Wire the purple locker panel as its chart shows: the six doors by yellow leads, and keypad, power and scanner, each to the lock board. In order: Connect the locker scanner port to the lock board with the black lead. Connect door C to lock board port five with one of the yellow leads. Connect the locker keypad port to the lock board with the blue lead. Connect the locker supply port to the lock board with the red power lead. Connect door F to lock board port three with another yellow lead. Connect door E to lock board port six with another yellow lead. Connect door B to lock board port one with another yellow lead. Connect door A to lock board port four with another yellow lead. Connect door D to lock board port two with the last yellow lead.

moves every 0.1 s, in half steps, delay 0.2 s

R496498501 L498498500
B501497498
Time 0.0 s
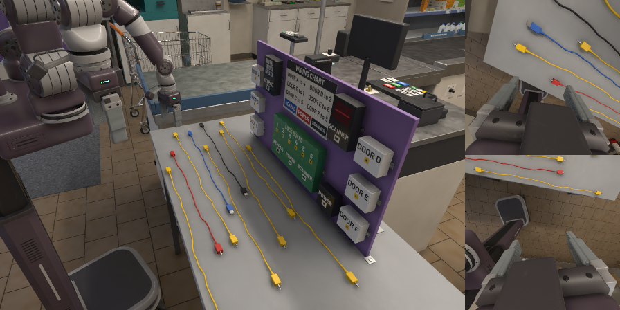C533 R437572385500600500565500424094e395475424 L437639528500600500566500425094e397525518

B505489492
B509478485
R507502495 B513467478
B516457471
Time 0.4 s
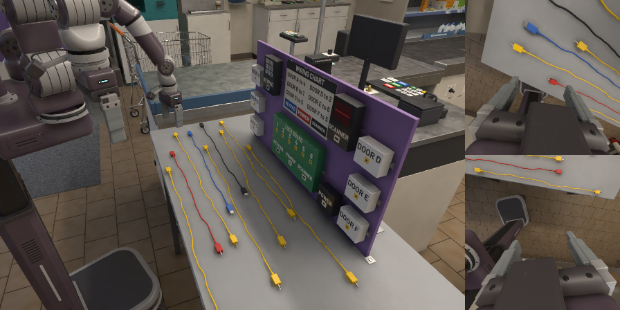C533 R437572383500600500564500423094e397475423 L440638526501600500565499424094e399525517

B520449465
B522443462
B523440459
L496498502 B523437458
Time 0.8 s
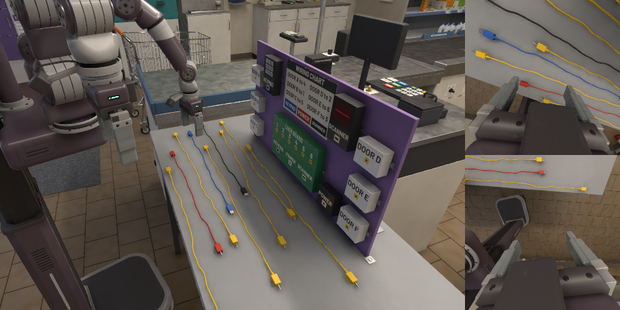C533 R450572364500600500557500418094e410475409 L465639506500600500558500418094e420525503

B523438458
B522441460
B520446463
B518453468
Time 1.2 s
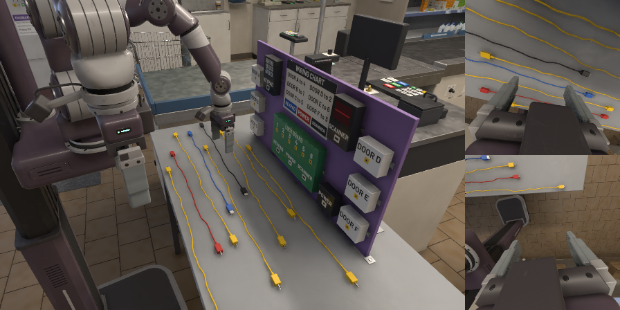C533 R462572338500600500546500411094e428475388 L495639477500600500547500412094e450525480

B515462474
B511472480
B507482488
hold
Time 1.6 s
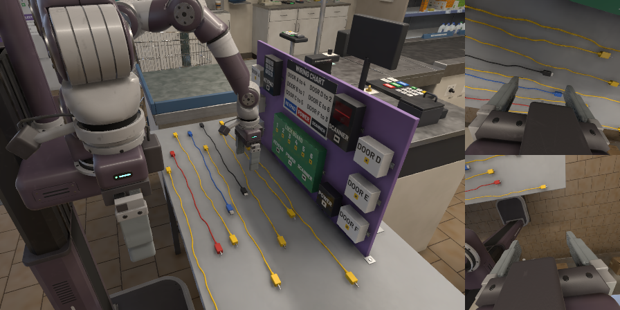C533 R469573318499600500538501408094e440475371 L514639454500600500539500408094e471525460

hold
hold
hold
hold
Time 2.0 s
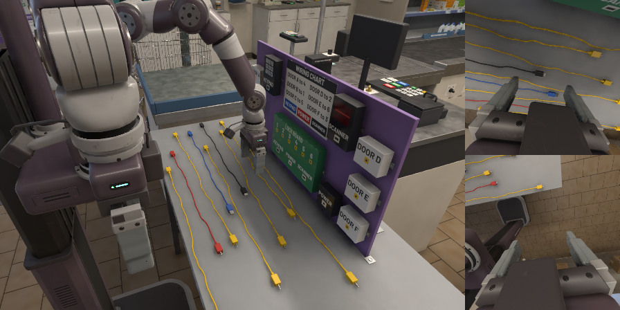C533 R469572316500600500537500407094e443475367 L516639451500600500538500407094e475525455

hold
E510501
E536504
E567508
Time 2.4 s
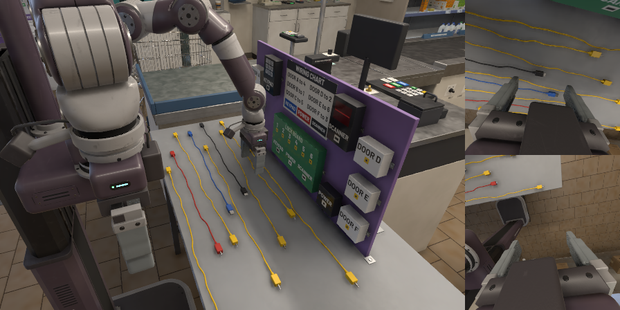C533 R470572315500600500537500407094e443475366 L517639450500600500538500407094e475525455

E590510
E594511
E575509
hold
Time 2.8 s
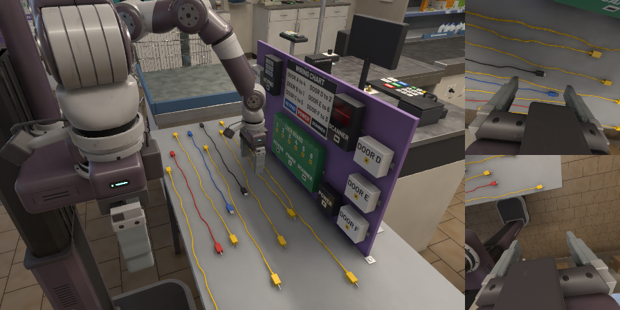C533 R470572316500600500537500407094e443475366 L516639451500600500538500407094e475525455

hold
L497498503
hold
hold
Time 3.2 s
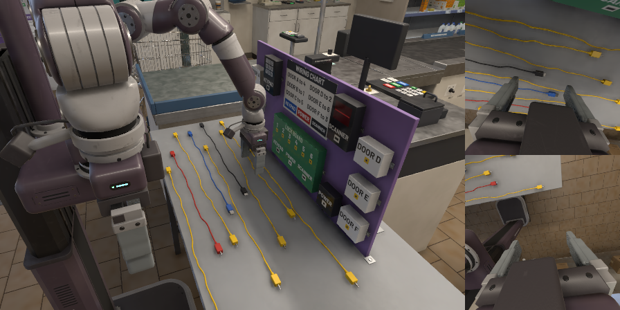C533 R470572315500600500537500407094e443475366 L516639451500600500538500407094e475525455

hold
hold
R497500503 L497502501
R497512503e499514502 L497512501e500514500
R497528503e500532500 L497528501e500530500
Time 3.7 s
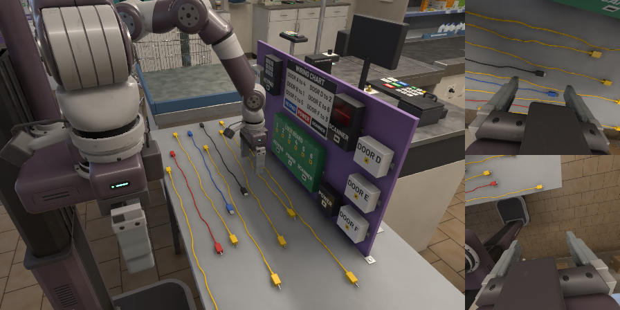C533 R470572315500600500537500407094e443475366 L516639451500600500538500407094e475525455

R497542501e501542498 L497542501e500544500
R497550501e502544494 L497552501e503552499
R497550501e502544494 L497550501e503550499
R497542501e501542498 L497542501e500544500
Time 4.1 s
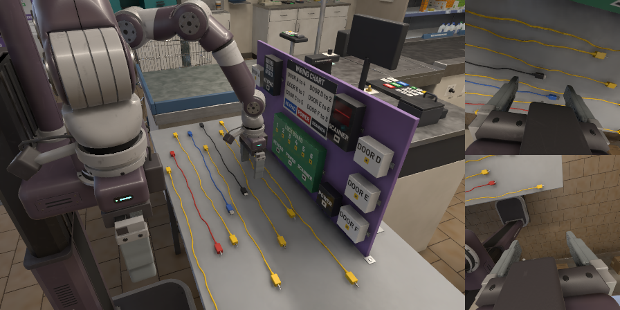C533 R470578316500600500537500407094e443480365 L516645451500600500538500407094e475531455

R497538501e499542502 L497538501e500540500
R497540503e499542502 L497540501e500542500
R497538501e500542500 L497540501e500542500
R497530501e498540506 L499530502e497534501
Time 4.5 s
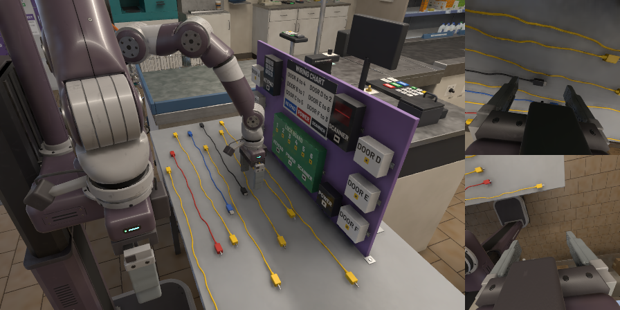C533 R470589316500600500537500407094e444490365 L516655451500600500538500407094e476541455

R497514501e495528507 L499514502e496518500
hold
hold
hold
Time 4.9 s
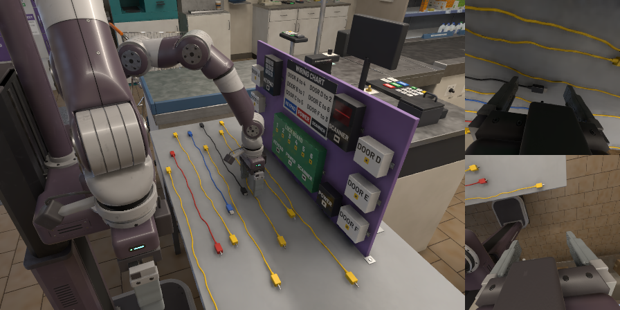C533 R470595316500600500537500407094e443498366 L516661451500600500538500407094e475548455

hold
R504500532499508502460 L497478501500500500460
R512498565499518504460 L496458505501498498460
R517496591496522505460 L488452523503492499460
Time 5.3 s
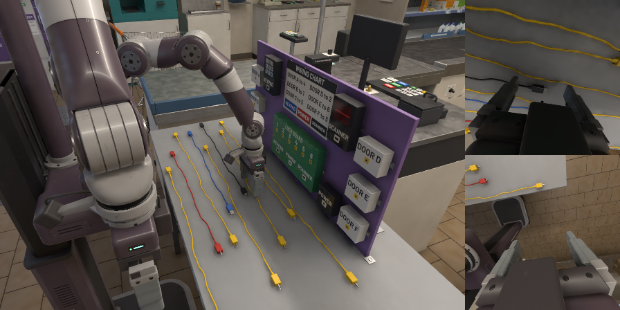C533 R470595316500600500537500407094e443498366 L516661451500600500538500407094e475548455

R519498603496520505480 L478460545506486500480
R521502608497514503500 L471472562508480501500
R524506607497508503500 L467486571509476504500
R525512605495504507500 L466494575509474506500
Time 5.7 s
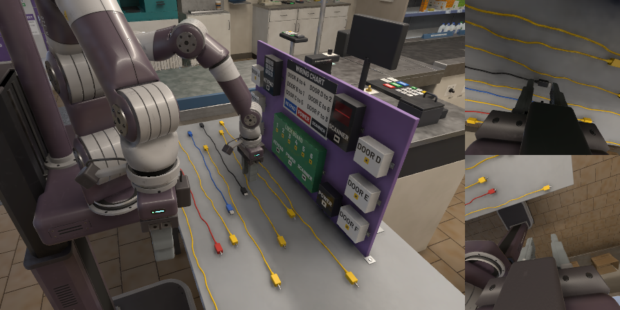C533 R474595332496600497524498403034e437497375 L514653455501600502543502410034e472540457

R523518604496500509500 L465498576509472506500
R521524603494498510500 L462498578509472504500
R521528603491496511500 L462498578509474504500
R522530601487498510500 L462498578510472502500
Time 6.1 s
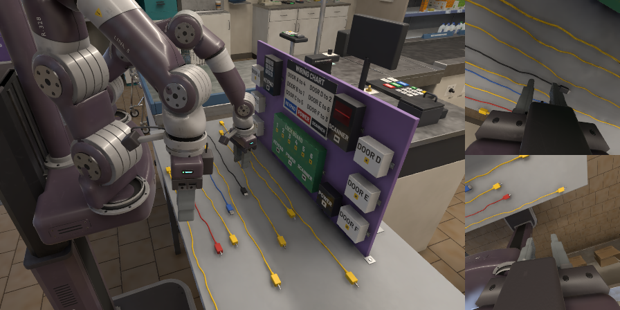C533 R479597354490599492520494402034e433498376 L508651471497600508559508420034e469537465

R522532600484502507500 L464498578508472501500
R521534597481506503500 L465498576508472501500
R521536597480512496500 L463498576508472501500
R523538598480518490500 L464498574509472499500
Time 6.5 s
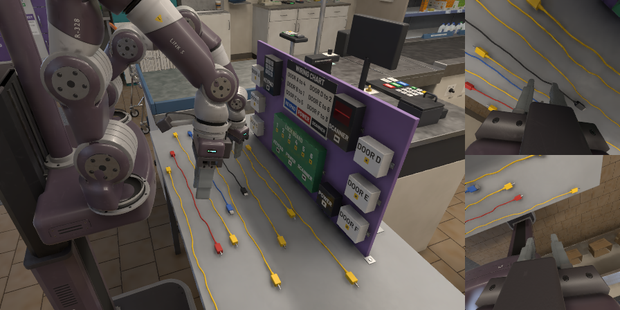C533 R485604375483597481522485404034e447498376 L500650487494599512574513434034e467535473

R524540596483522484500 L464496574509472499500
R524540590484524481500 L466496575511472500500
R524540585487528478500 L466498573512472498500
R522540580493530475500 L467498571510472497500
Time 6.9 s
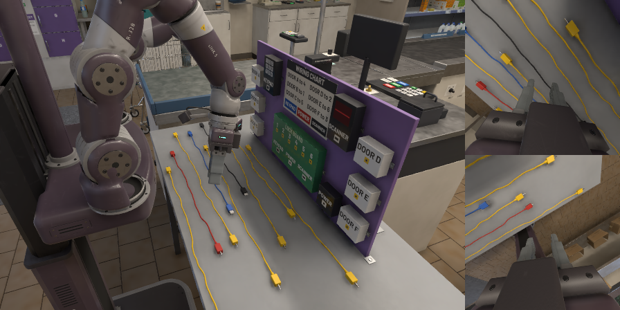C533 R490612395485593467509469406034e463504390 L493650503491598516586516451034e463535482

R520540573493530475500 L467496571510472497500
R518538568494530476500 L465496572510474497500
R519538566497530475500 L465496572510474496500
R518538563500530474500 L466496573511472494500
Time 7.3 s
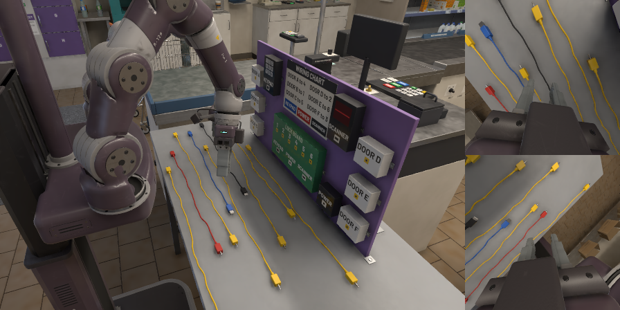C533 R495620412493592461484460410034e470512405 L486650519489597520594517471034e460535490

R517538561502530475500 L469496572513472494500
R517540559502530475500 L467498571512474496500
R516542556502532475500 L466498573513474494500
R515542554503532475500 L468496573514474493500
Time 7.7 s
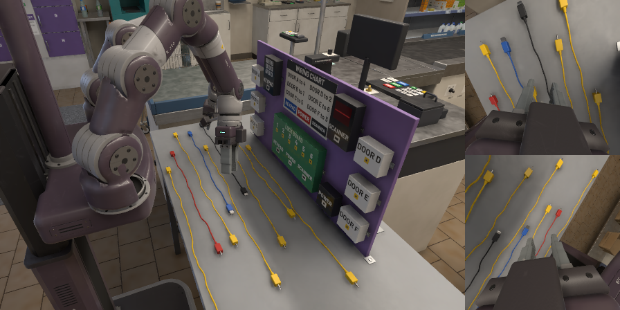C533 R499629426500591459458463417034e473520417 L479650535488596525599515492034e455536498

R516540552505530476500 L468494573514476493500
R517540550507530477500 L466496573514476493500
R515540549507532477500 L466498573514476493500
R514540546507532477500 L468498575514476493500
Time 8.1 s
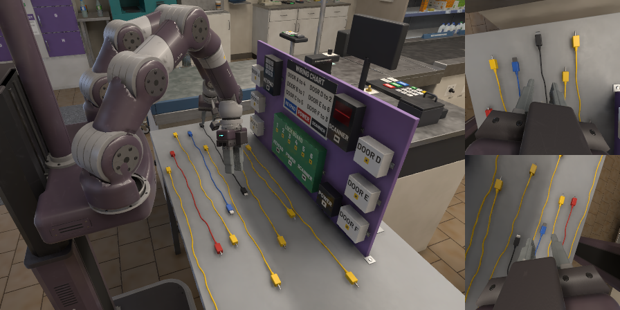C533 R503638437506591459434473429034e474530426 L472649551487594530599510511034e450538505

R514542545507530477500 L469502572514476493500
R512546539507532477500 L472518558513480494500
R510550530506532479500 L482534540510486497500
R505552515507524483500 L491540518504492500500
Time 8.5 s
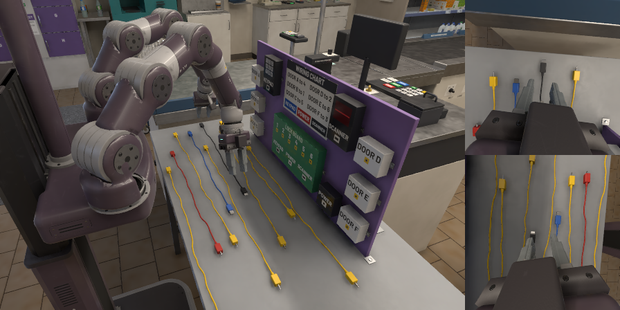C533 R506646448512591461417488446034e475540433 L465650567486592536595503530034e446542512

R501550503504518489500 L498538506
R499532497 L499522497503500499500
hold
hold
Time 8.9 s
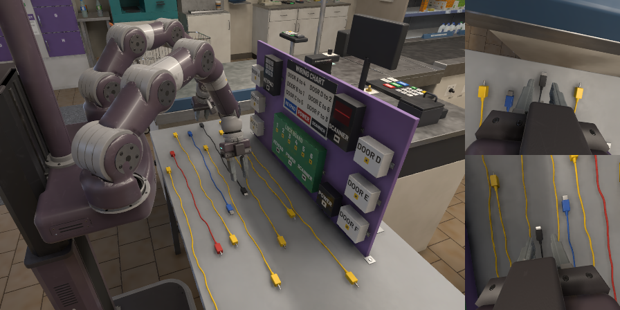C533 R507657452515591461407499462034e476550438 L463658573484591538593501537034e446550516

R499498497500500500500
hold
R501498498
hold
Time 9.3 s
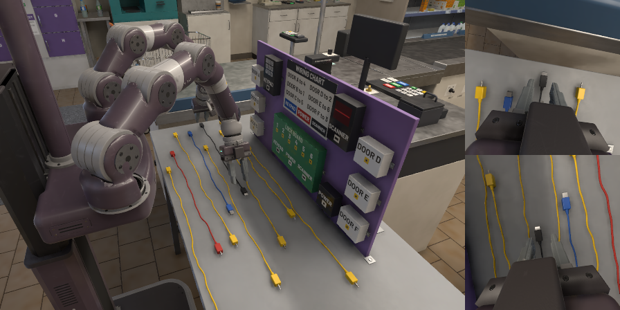C533 R507659452515591461407500464034e476552438 L462659572485591539593500536034e446551516

hold
R497496497
L498494495
hold
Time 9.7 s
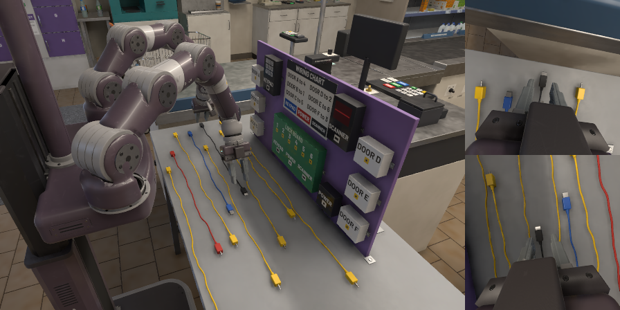C533 R507659452515591461407500464034e476552438 L463659572485591539593500536034e446551516

hold
hold
R507504494 L498504506
R513512490500502500500 L497512514
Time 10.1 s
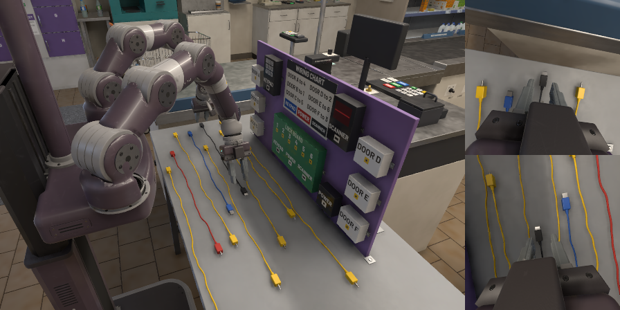C533 R507659452515591461407500464034e476551438 L462658572485591539593500536034e446551515

R510520491 L496518509
R504522495 L497520501
R499518497 L499516497
R499512497 L499512497
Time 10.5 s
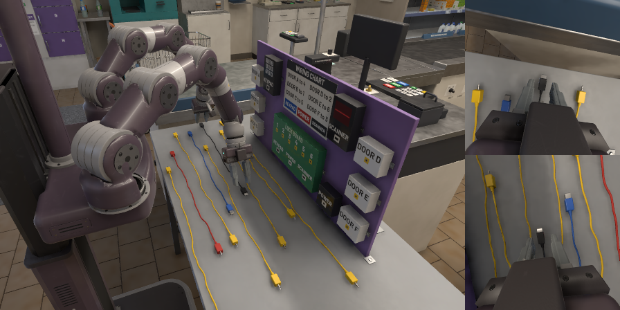C533 R509661451515591460407500464034e478554438 L462661574485591539593500536034e446553517

R499514497 L499512497
R499516497 L499516497
R499516497 L499516497
R499516497 L499514497
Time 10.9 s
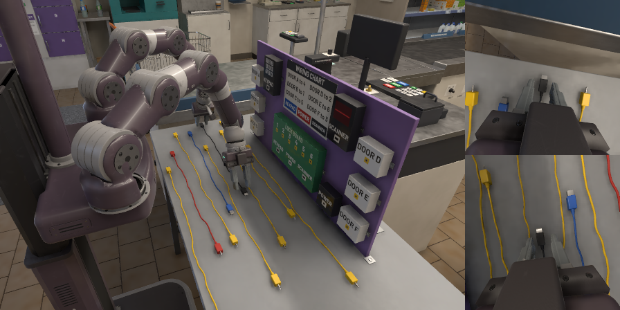C533 R509665451515591460407500464034e478557439 L462665574485591539593500536034e446557518

Re499510502 Le506506507
L500504496
hold
hold
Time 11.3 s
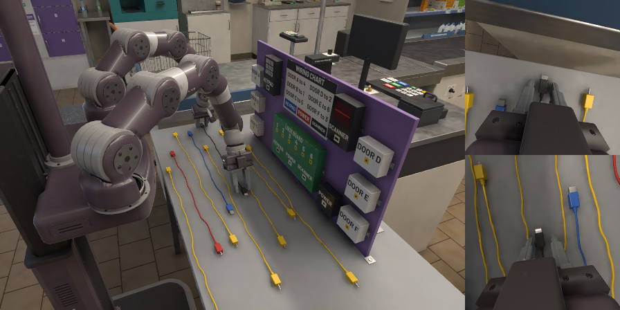C533 R509668451515591461407500464034e478559439 L462667574485591540593500536034e446559519

R498502499 L497502497
R498500499500500500466 L497500497499500502466
hold
hold
hold
